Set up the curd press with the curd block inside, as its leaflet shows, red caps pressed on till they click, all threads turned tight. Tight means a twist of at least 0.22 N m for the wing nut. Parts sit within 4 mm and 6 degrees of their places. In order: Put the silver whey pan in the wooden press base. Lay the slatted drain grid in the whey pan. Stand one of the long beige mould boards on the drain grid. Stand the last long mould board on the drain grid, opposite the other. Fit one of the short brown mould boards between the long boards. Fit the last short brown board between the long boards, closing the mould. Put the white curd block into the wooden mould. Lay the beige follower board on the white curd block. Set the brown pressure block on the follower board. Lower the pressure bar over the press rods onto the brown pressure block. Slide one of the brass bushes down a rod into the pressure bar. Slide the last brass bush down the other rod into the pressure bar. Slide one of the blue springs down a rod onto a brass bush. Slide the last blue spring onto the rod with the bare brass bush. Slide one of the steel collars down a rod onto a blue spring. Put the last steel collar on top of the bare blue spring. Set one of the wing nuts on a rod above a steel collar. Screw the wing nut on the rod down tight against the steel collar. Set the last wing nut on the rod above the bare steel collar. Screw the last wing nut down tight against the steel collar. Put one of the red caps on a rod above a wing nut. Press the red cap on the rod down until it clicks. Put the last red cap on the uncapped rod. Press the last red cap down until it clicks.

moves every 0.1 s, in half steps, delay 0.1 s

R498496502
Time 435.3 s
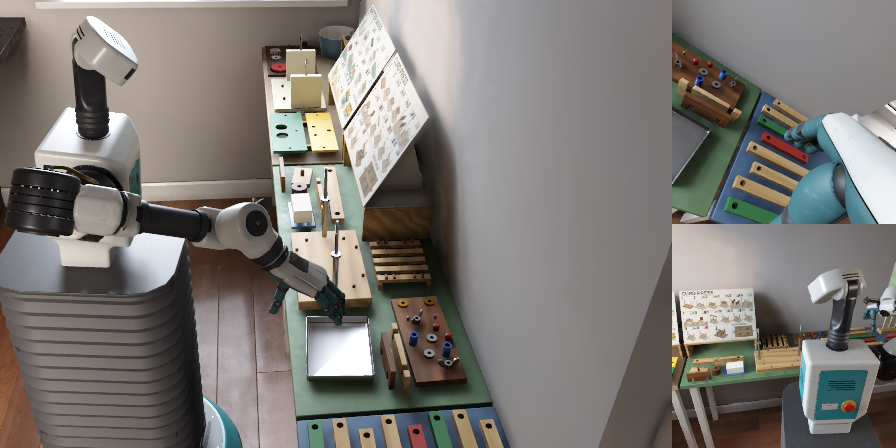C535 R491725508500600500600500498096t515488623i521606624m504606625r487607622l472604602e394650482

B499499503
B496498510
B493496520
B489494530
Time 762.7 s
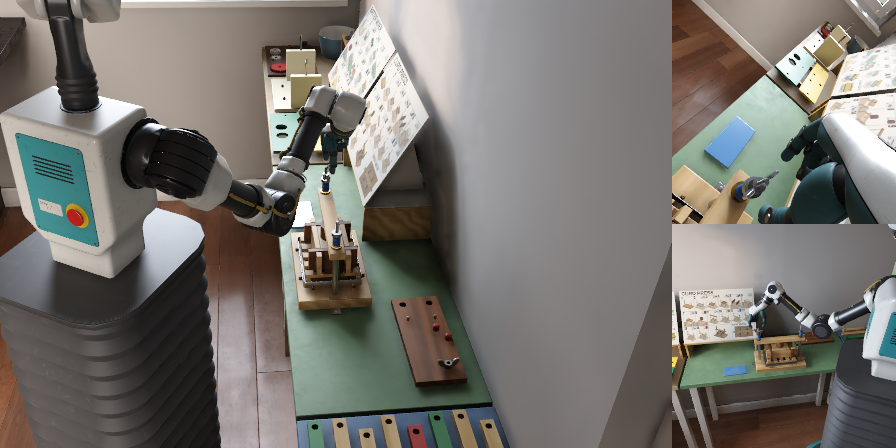C535 R502733658500600500477500597032t515514625i515579625m507543575r490540566l479539560e468716576

R502496502500516500500
R504496502500516500500
R502496502500516500500
R502496504500516500500
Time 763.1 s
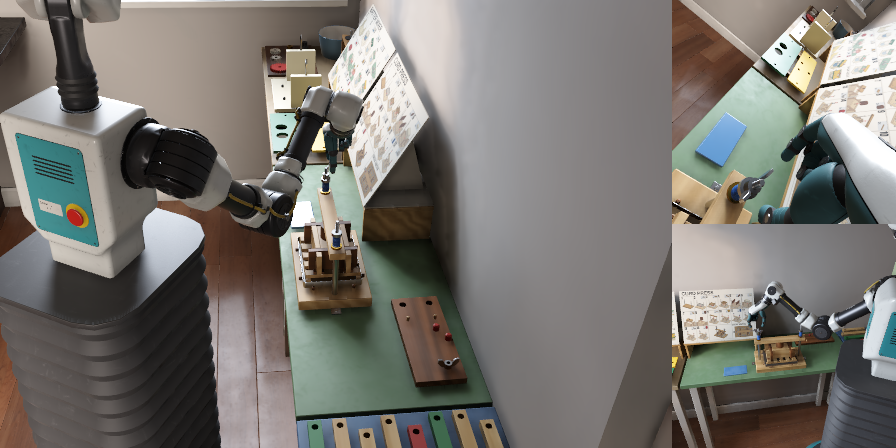C535 R503733659500600500488500599032t515514625i515579625m507543575r490540566l479539560e467717576

R502496504500516498500
R502496502500516498500
R502496502500518500500
R504496502500518500500
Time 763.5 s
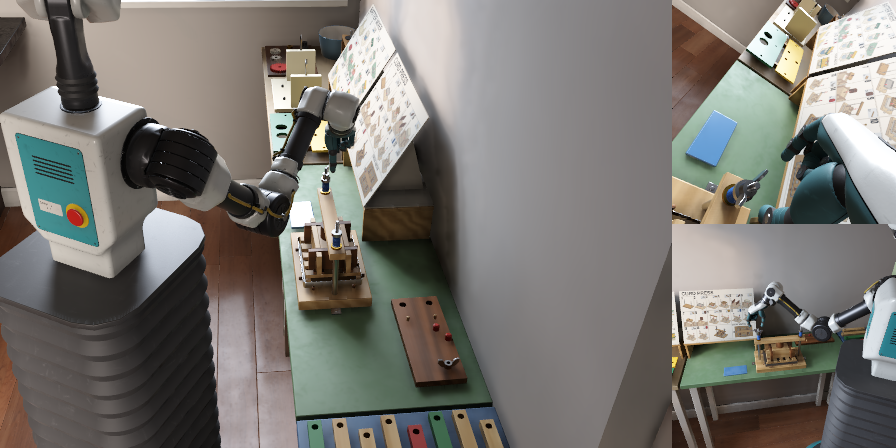C535 R504733660500600500501500600032t515514625i515579625m507543575r490540566l479539560e465717577

R504496502500516500500
R502496502500516498500
R502496502500516498500
R502496504500516500500
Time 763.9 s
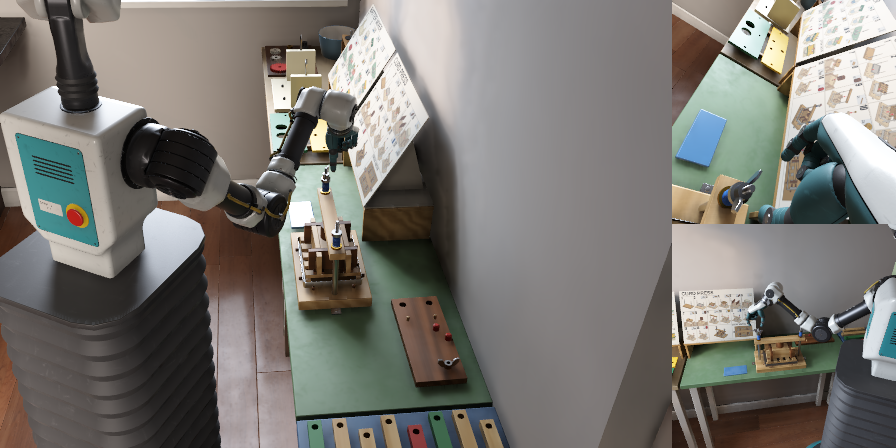C535 R505732660500600500511500599032t515514625i515579625m507543575r490540566l479539560e464717577

R502496502500516500500
R502496502500516500500
R502496502500516500500
R502496504500516500500
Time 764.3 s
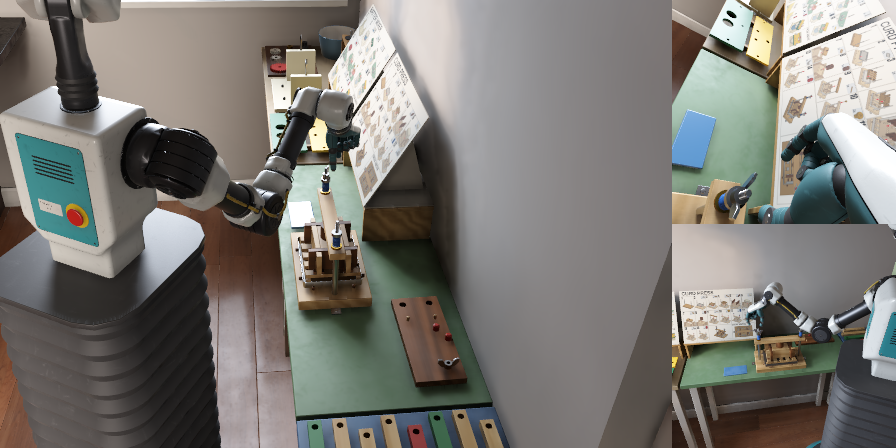C535 R506732661500600500522500598032t515514625i515579625m507543575r490540566l479539560e462718578

R502494504500516498500
R504494502500516498500
R504494502500516500500
R502496502500514500500
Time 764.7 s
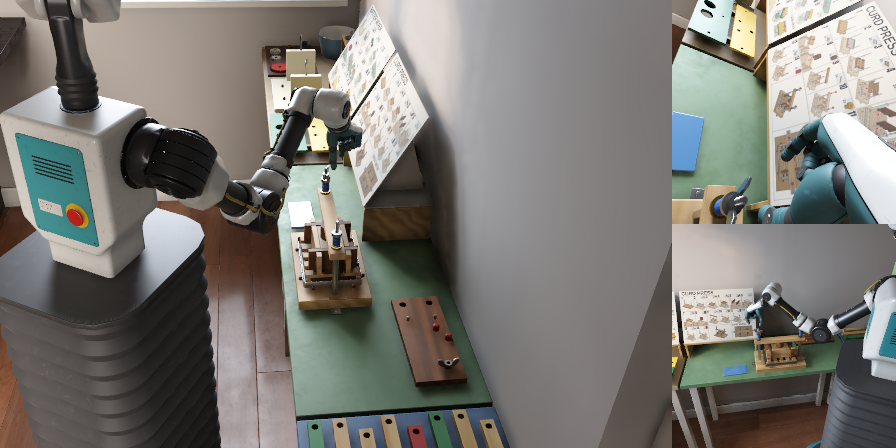C535 R507732662500600500533500594032t515514625i515579625m507543575r490540566l479539560e460717579

R500498502500512500500
R498510500500508500500
R498520500
R498526498
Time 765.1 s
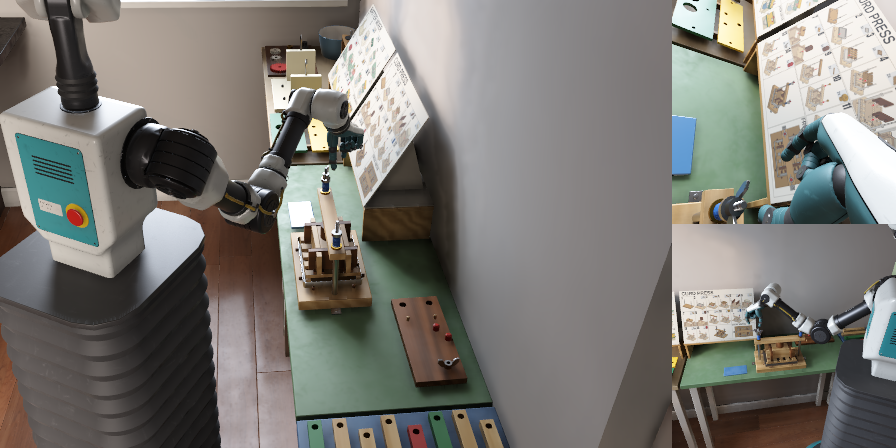C535 R508734662499600500540500592032t515514625i515579625m507543575r490540566l479539560e459717580

R498524496
R493516490500498498500
R489504487500496498500
R489496489
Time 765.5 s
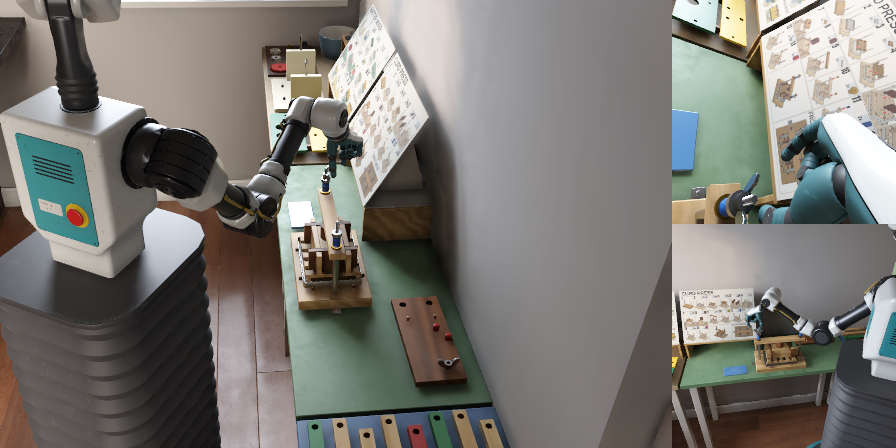C535 R507738661500600500539500592032t515514625i515579625m507543575r490540566l479539560e458720577

R493496492500498500500
hold
hold
R498496500
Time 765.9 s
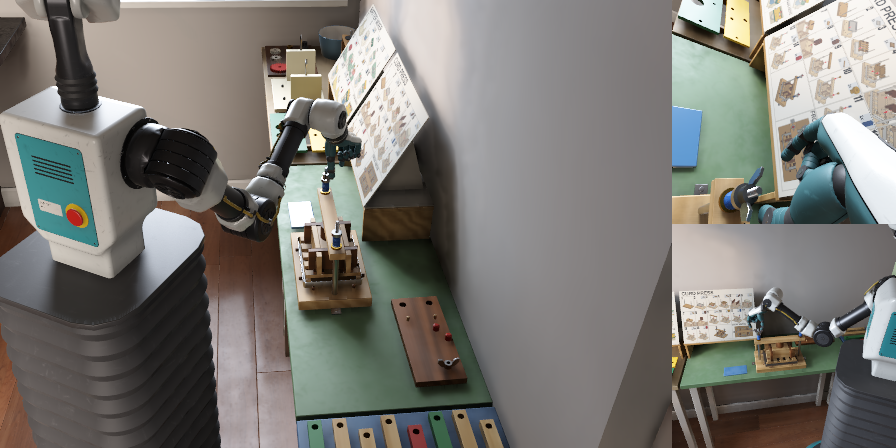C535 R507738660500600500538500593032t515514625i515579625m507543575r490540566l479539560e458720577

hold
R494496498
R481496493502496500500
R467496490502492500500
R456496497500488500500
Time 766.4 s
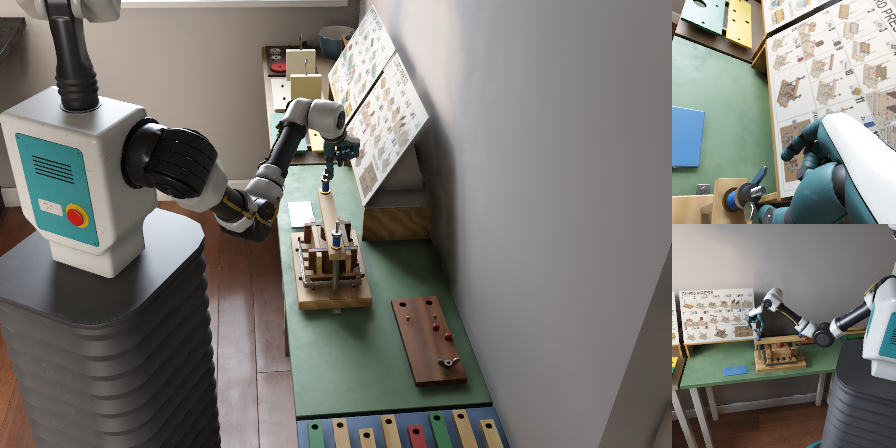C535 R505738660500600500536499593032t515514625i515579625m507543575r490540566l479539560e457721576

R451496509498486500500
R454498527500484500500
R463496541500486500500t506498500
R479496548500486502500t511500500
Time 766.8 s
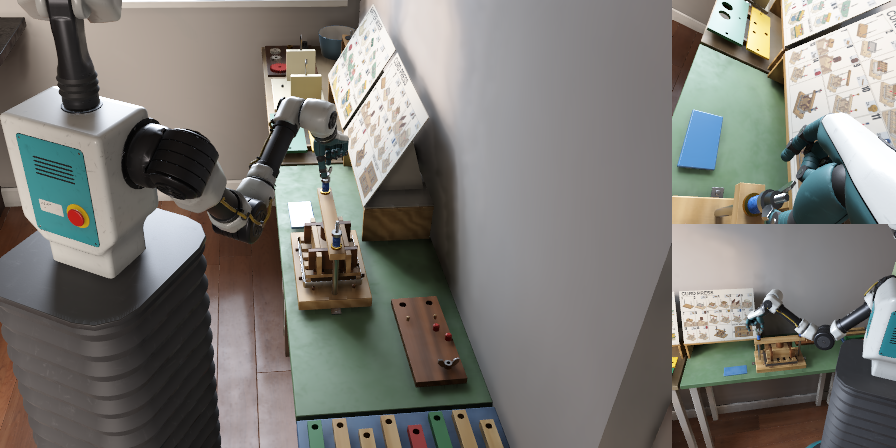C535 R499738662501600500527500596035t505511624i515579625m507543575r490540566l479539560e453721577

R494496551500488502500t515505501
R507494544502490502500t518513501
R515494537504490502500t518520501
R518496529504492502500t517526500
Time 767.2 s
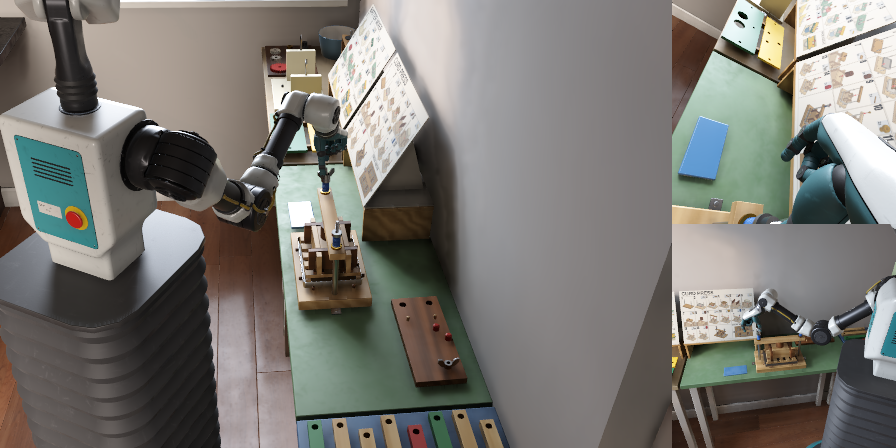C535 R499738667500600499518501598051t510495623i515579625m507543575r490540566l479539560e455716582

R516496525504496500500t513532499
R508496522t510537498
R499496520504500500500t508540496
R487490521t505542496
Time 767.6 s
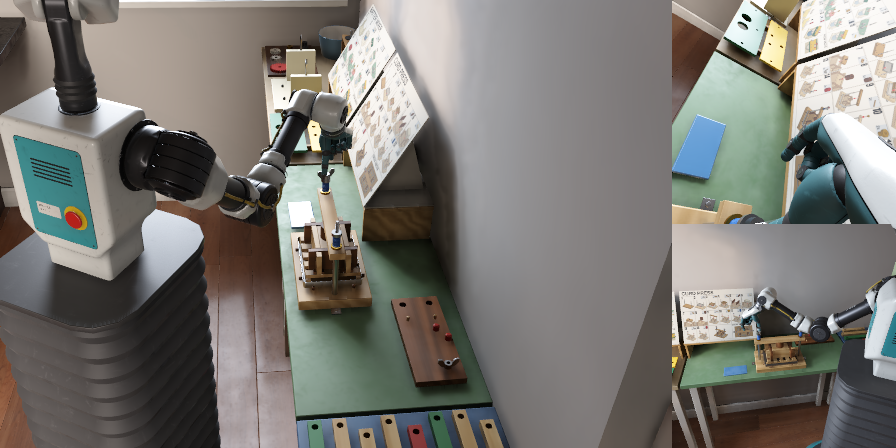C535 R502738667501600499514501599051t520495624i515579625m507543575r490540566l479539560e459714583

R479482521504502502500t500516501i500494500
R481472519t497505501i500488500
R487466511t498505500i500492500
R495468486t500515501i501495499m500500498r500500499l500500499
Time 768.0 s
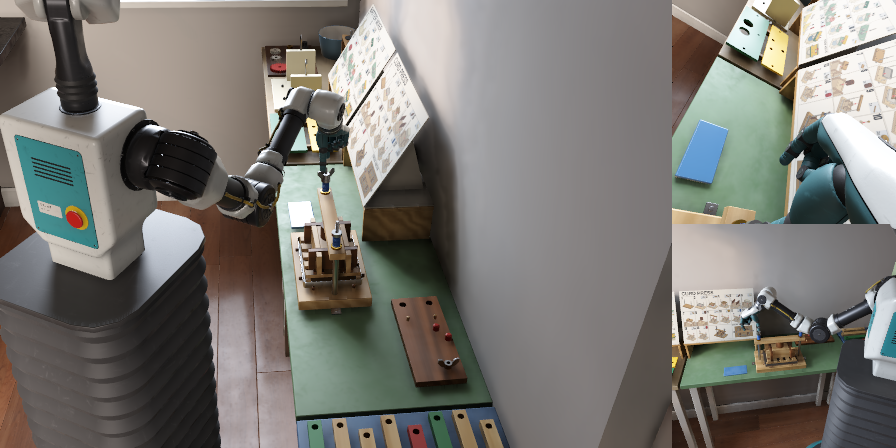C535 R500736669500600499514500599047t515495624i515572625m507543575r490540566l479539560e457714583

R497474464t501531500i502486496m500500497r500500497l500500497
R500490444t502542494i504471489m500500497
R498494440t502539491i504469487m500500497r500500497l501500497
R499496454t502531489i503476489m500500497r500500497l501500498
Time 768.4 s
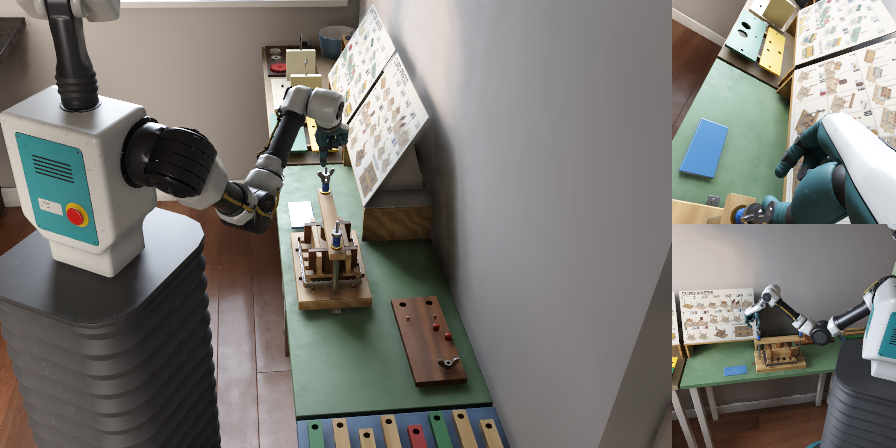C535 R499733662500600501515499599001t516531622i518550619m507543572r490540564l479539557e457718580

R498498472498494500500t501517493i501491497m500500497r500500497l501500498
R497498488498468500500t499489504i497523509m499500504r500500502l500500503
R496498496500438500500r500500502
R500496498500420500500i497521506
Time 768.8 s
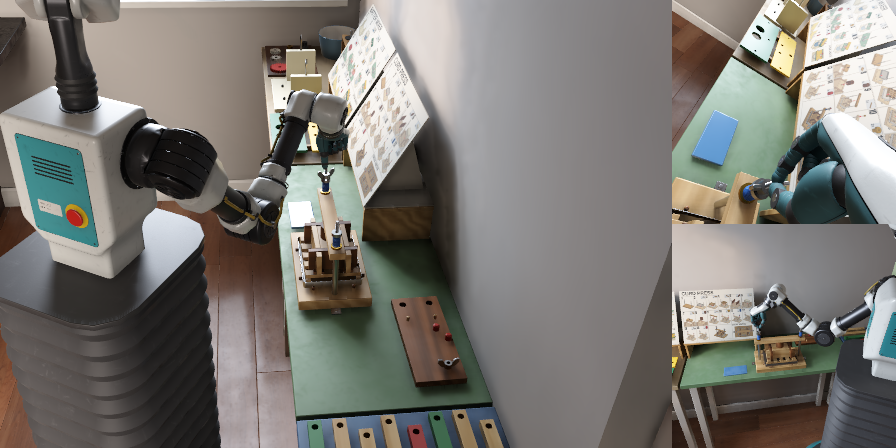C535 R499733657500600500502500600000t516535622i518554622m506543571r491540563l479539557e460721575

R500494498500420500500i498508501r500500502
R498494498500448502500
R496496498500478502500i499501500
hold
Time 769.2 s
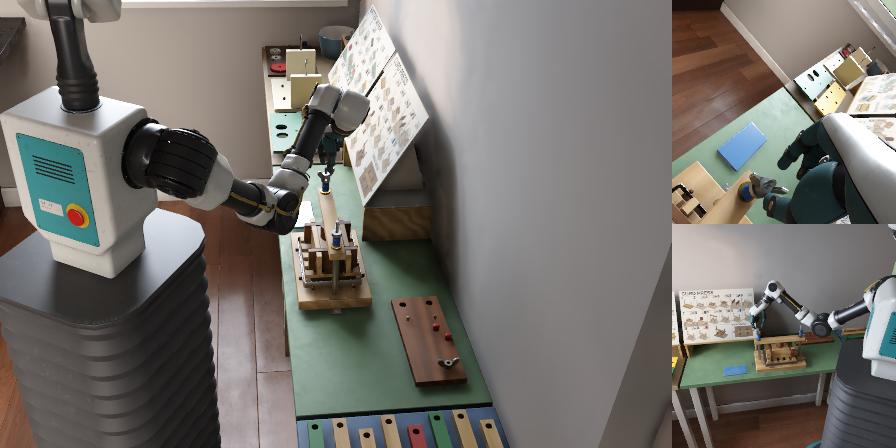C535 R500733656500600500459500591015t515526625i516568625m506543574r491540565l479539559e470715576

hold
hold
R500496500502506500500t500489500i500512500
R500496502502512500500
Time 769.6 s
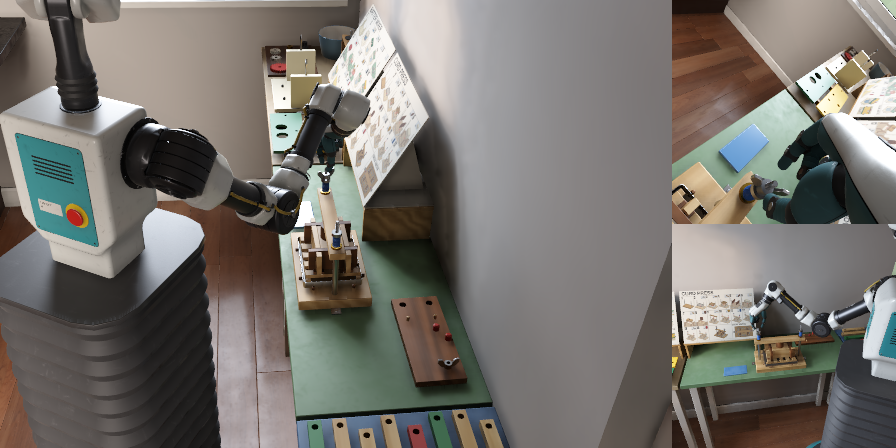C535 R499733656500600500459500591016t515525625i516568625m506543574r491540565l479539559e470715576

R500496502500516498500
R500496500500516498500
R500496500500516500500
R500496500500516500500
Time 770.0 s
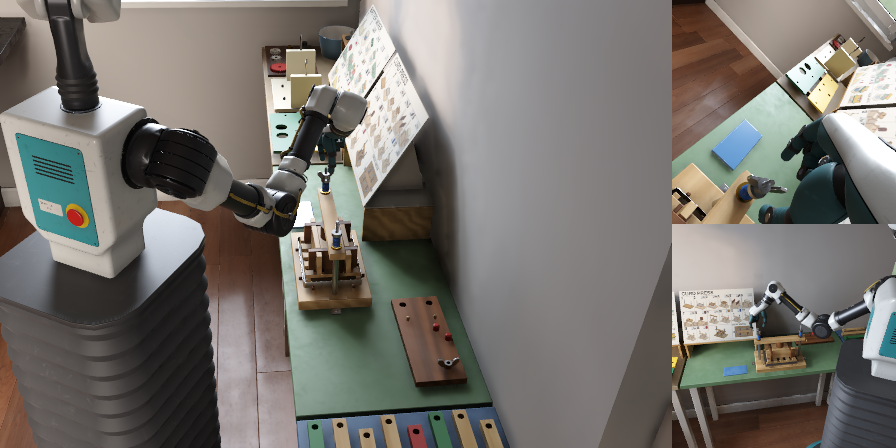C535 R500733657500600500468500595032t515515625i516580625m506543574r491540565l479539559e469716576

R500494502500516500500
R500496502500516500500i500499500
R502496500500516500500
R500498500500516500500
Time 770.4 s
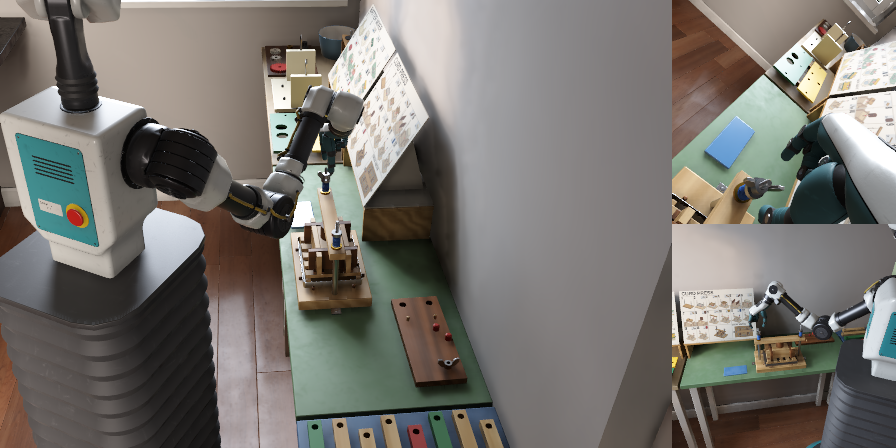C535 R501732657500600500480500598032t515514625i516580625m506543574r491540565l479539559e467717575

R500496500500516498500
R500496502500516498500
R500494502500516500500
R502496500500518500500
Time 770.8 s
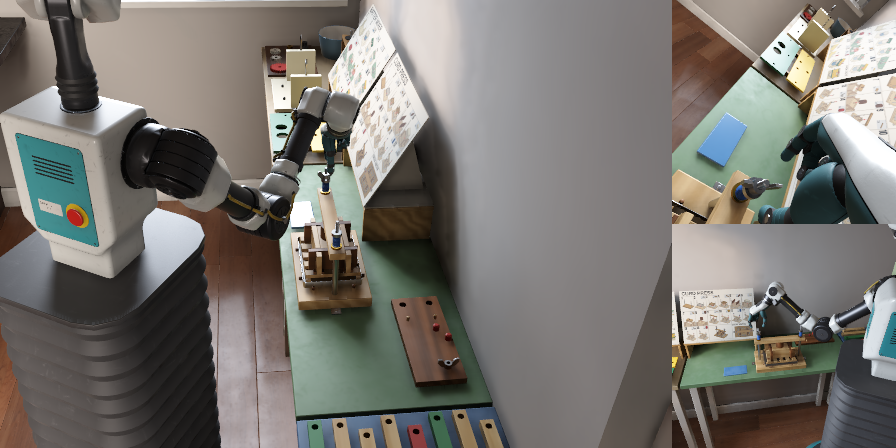C535 R502732658500600500491500600032t515514625i516579625m506543574r491540565l479539559e465718576

R502496500500518500500
R500496500500516500500
R500496502500516500500
R500496500500516498500
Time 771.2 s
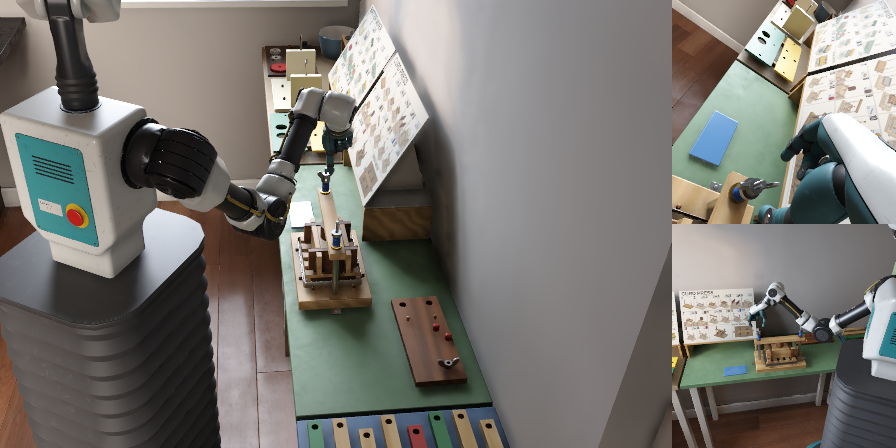C535 R502732658500600500503500600032t515514625i516579625m506543574r491540565l479539559e463719576

R500496500500516498500
R500496500500516500500
R500496502500516500500
R500498502500516500500
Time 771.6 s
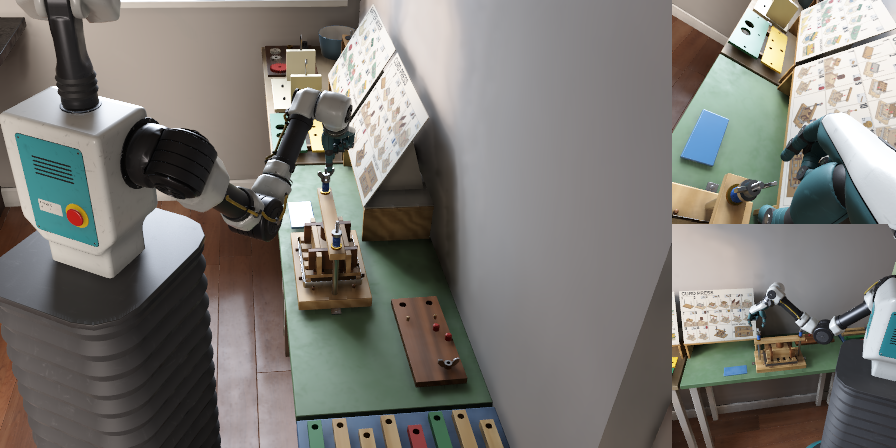C535 R503732658500600500513500599032t515514625i516579625m506543574r491540565l479539559e462719576

R500496500500516500500
R502496500500518500500
R502496500500518498500
R500496500500516498500
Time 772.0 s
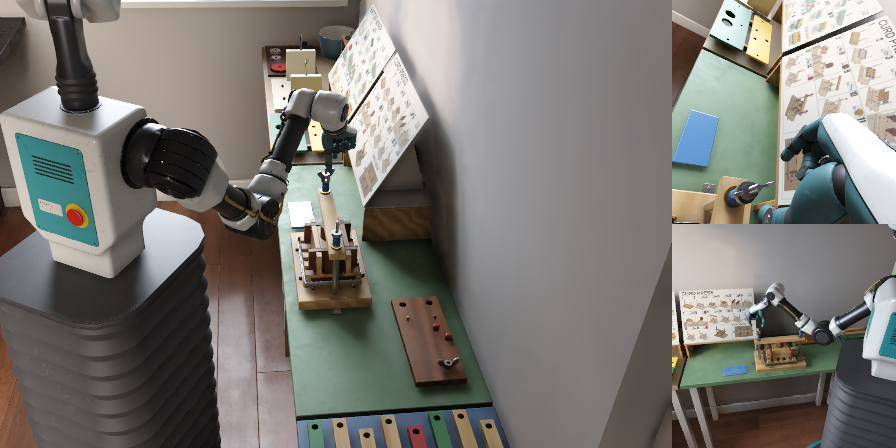C535 R504732659500600500525500597032t515514625i516579625m506543574r491540565l479539559e460720577

R500496500500516500500
R500496502500516500500
R500496502500514500500
R500498500500512498500
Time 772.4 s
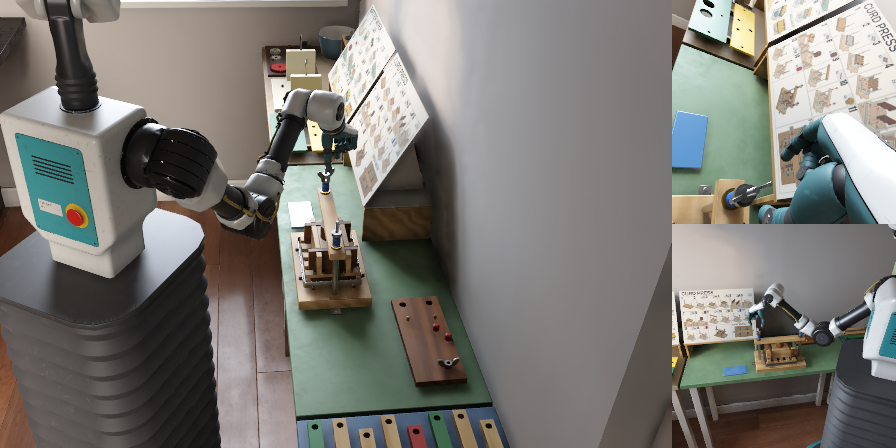C535 R504732659500600500535500594032t515514625i516579625m506543574r491540565l479539559e458720578

R498508498
R498522498500504500500
R496526500
R498524500500500500500
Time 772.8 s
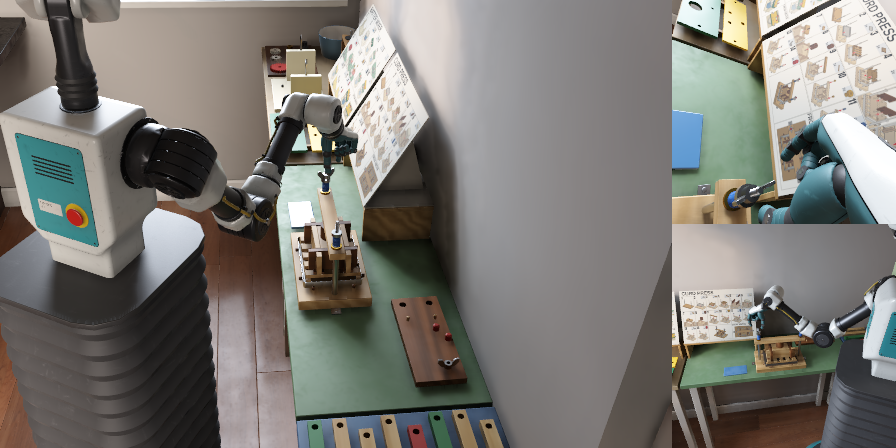C535 R505735659500600500540500592032t515514625i516579625m506543574r491540565l479539559e456720577

hold
R498504498
hold
hold
hold
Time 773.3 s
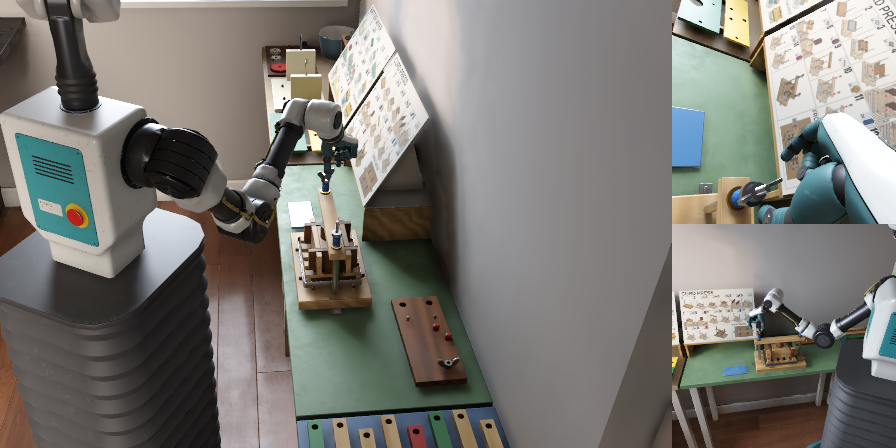C535 R505738659500600500540500592032t515514625i516579625m506543574r491540565l479539559e456721576

R488496497500498500500
R478496496500496500500
R466496502500492500500
R463496511500490500500
R466496526500488500500
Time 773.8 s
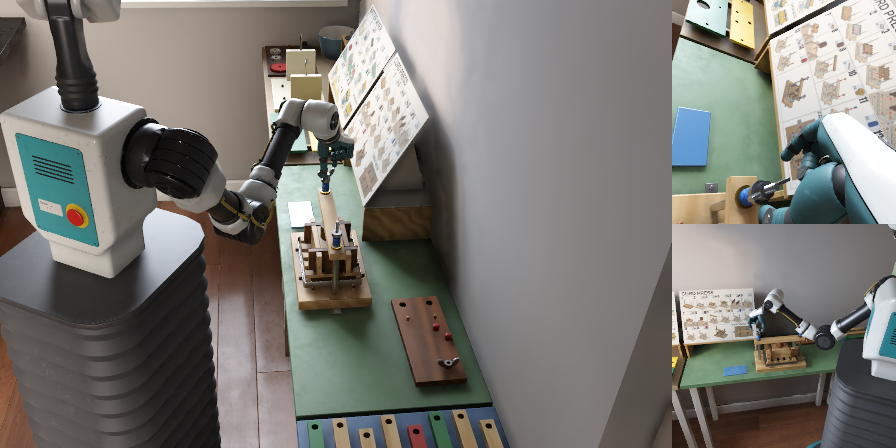C535 R501738659500600500537500593032t515514625i516579625m506543574r491540565l479539559e453722576

R473496538500488500500
R487496547500488500500
R500496550502488500500t507508500
R511496543502490500500t510515501
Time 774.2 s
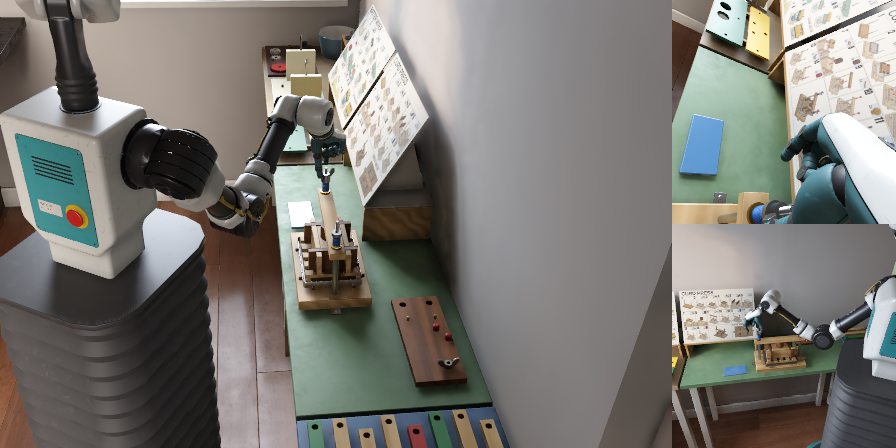C535 R497738664500600499529501596045t507502623i516579625m506543574r491540565l479539559e452719580

R519494537504492500500t511523501
R522494531504494500500t509530500
R522494525504496500500t509535499
Rt509538497
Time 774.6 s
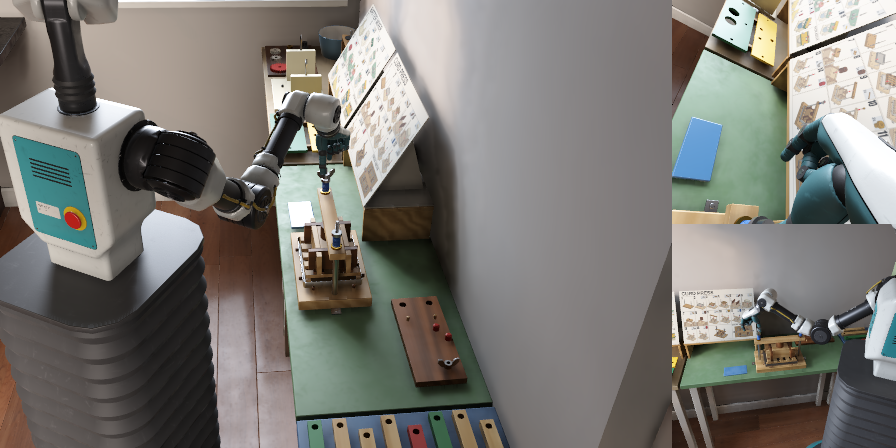C535 R501738668501600499523500597052t512494623i516579625m506543574r491540565l479539559e456715583

Rt506541496
R491490521504500502500t504542496
R483482521t501516501i500494500
R485472519t499505501i499488500
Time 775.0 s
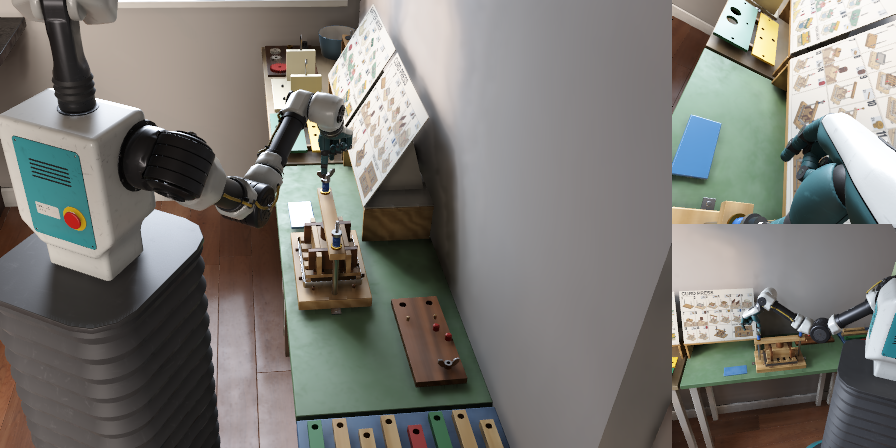C535 R502738667501600498521502598049t517498624i516579625m506543574r491540565l479539559e457715583

R491464511t501505501i500497500
R495468484t501515501i501494499m500500499r500501499l500500499
R495474462t502532500i502484495m501500497r500501498l500500497
R496490444t502541494i504469489r500500497
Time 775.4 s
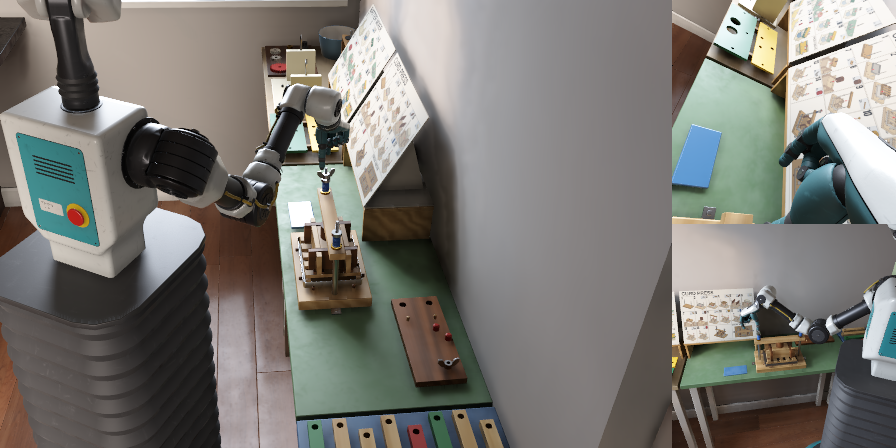C535 R500733669500600501521499598041t515502625i516572625m506543574r491540565l479539559e456715583

R496494440t502538490i504468487m500500497r499500497
R497498454t499497500i497511504m500500503r499500503l500500503
R496498470498494500500t499492503i497517508m500500503r500500503l500500503
R495498488498464500500t499491504i496521508r500500502l500500502
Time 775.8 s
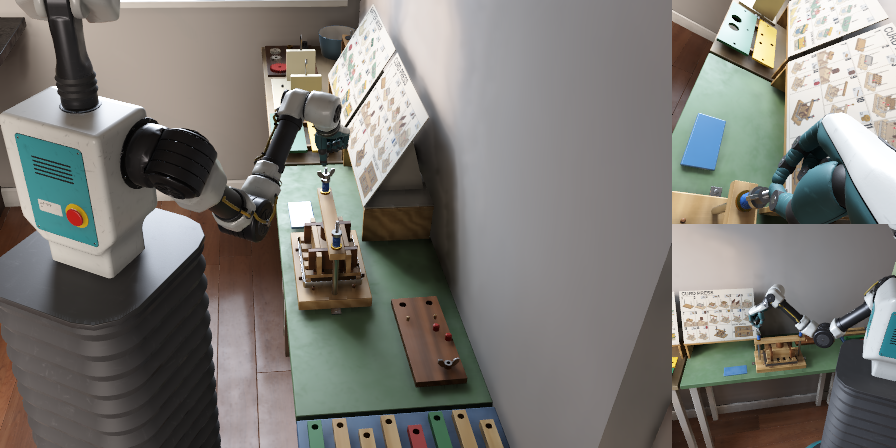C535 R499732658500600501522499598000t516535621i519547618m506543571r490540563l479539557e456721576

R498498496498430500500r500500501l500500501
R500496498500410500500
R500494498502412500500i500501500
R498494498502440500500
